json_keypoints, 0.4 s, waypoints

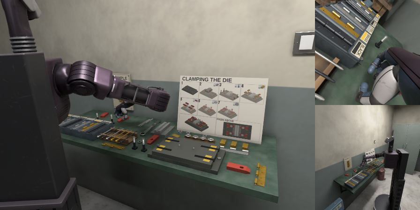R 483 -192 61, -3 8 -100, 55 83 5, 11, tips 15 23 90, 14 56 91, 6 36 62, -8 34 55, -18 32 50. Base. Camera -598 -399 469, 96 -1 -29, -2 -100 -5
{"arm": {"points": [486.6, -201.9, 180.3, 474.4, -204.7, 60.0, 491.4, -178.8, 61.7], "thumb": [14.6, 22.7, 90.2], "index": [14.5, 56.4, 91.1], "middle": [5.7, 36.3, 62.0], "ring": [-8.2, 33.6, 55.3], "little": [-18.0, 32.5, 50.4]}, "base": [0.0, 0.0, 0.000]}

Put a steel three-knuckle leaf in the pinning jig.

{"arm": {"points": [552.9, -334.7, 160.1, 545.3, -343.6, 39.7, 563.5, -317.7, 40.8], "thumb": [14.7, 22.6, 90.2], "index": [14.5, 56.4, 91.0], "ring": [-8.3, 34.1, 55.1], "little": [-17.9, 32.9, 50.3]}, "base": [0.0, -0.1, 0.000]}
